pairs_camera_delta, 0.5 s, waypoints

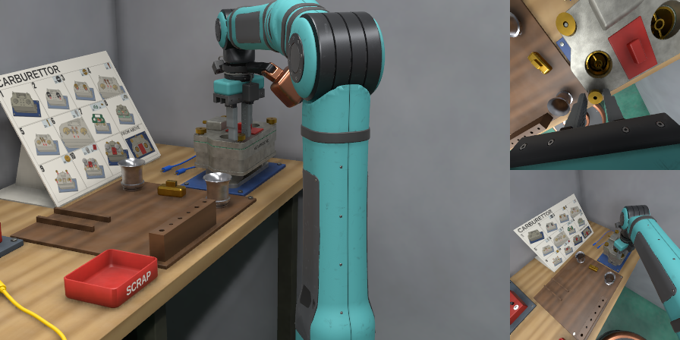R -33 -81 1642, 0 95 30, 69 -22 69, 30. Camera 539, 0 -95 -30

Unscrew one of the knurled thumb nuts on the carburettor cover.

position x=+0 y=+0 z=+0 rotation rx=-0.2 ry=-37.4 rz=-11.7 grip=-30
